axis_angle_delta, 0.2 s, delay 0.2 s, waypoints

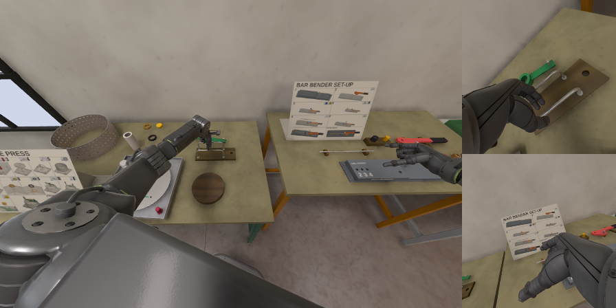R 581 -327 378, 17 77 -62, 98 -22 0, 56, tips 13 -7 104, 13 86 105, 6 37 62, -9 34 55, -18 33 50. L 608 346 107, -28 -11 -95, -88 -36 30, 20, tips 12 -23 104, 20 -56 105, 5 -55 105, -8 -34 56, -18 -32 50. Base. Head 21 52. Camera 125 26 759, 58 22 -78, 36 -93 0

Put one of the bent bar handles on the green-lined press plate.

right position: 0.0 -0.1 0.0; gripper: 5.5; thumb: 0.0 0.0 0.0; index: 0.0 -0.1 0.0; middle: 0.0 0.0 0.0; ring: 0.0 0.0 0.0; little: 0.1 0.0 -0.1
left position: 0.1 -0.1 -2.2; rotation: -0.78 -0.60 0.19 0.5; gripper: 1.0; thumb: 0.0 -0.6 0.0; index: 0.0 0.4 0.0; middle: 0.0 0.4 0.0; ring: 0.0 0.0 0.0; little: 0.1 0.0 0.0
base: 0.0 0.0 0.0
head: -0.1 0.0
